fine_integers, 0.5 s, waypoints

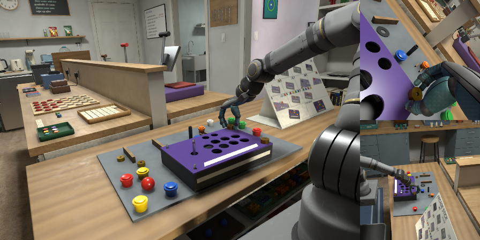R 500 -142 78, -1 -2 -100, 98 18 -1, 29, tips 13 18 105, 20 60 105, 5 60 105. Base. Camera -64 377 358, 83 -47 -31, -51 -86 -6
50023,-14220,7817,20131,24085,-301,2941,1295,1820,10456,1994,6039,10502,499,6003,10491,0,0,0

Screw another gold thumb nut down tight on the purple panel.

50062,-14481,8104,4124,31130,-7,2903,1286,1829,10460,1966,5980,10497,500,6022,10497,38,45,5
